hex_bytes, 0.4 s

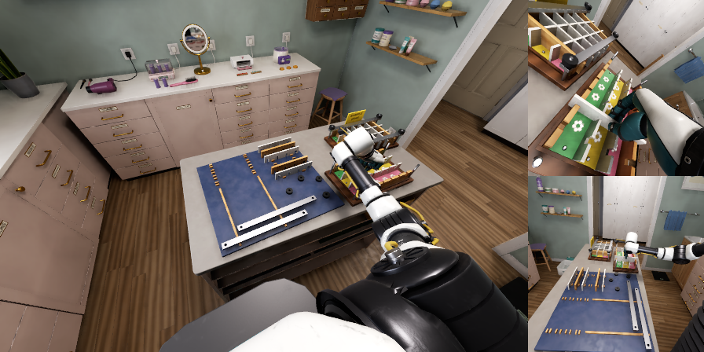R 416 587 559, 6 100 -2, 92 -5 39, 1, tips 16 40 125, 25 56 126, 7 56 125, -10 43 56, -22 42 51. Base. Head -26 48. Camera 674, 0 75 67, 100 0 0

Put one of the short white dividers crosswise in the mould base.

8097F28AA8097FD7FFFE6800800800800800800800800800800800800800800800800800800800800
